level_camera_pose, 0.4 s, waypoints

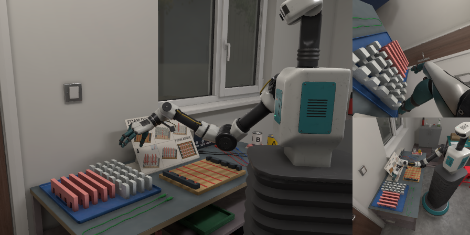R -204 390 1308, -51 85 16, -64 -25 -73, 96, tips 15 -12 123, 24 105 124, 6 106 125, -10 40 66, -21 39 59. Base. Camera 568, 0 19 98, 100 -1 0
R449597577449585516436475427096t500500500i500500500m500500500r500500500l500500500 B500500500

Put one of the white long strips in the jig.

R448603577449585516436475427068t500519501i500480501m500481500
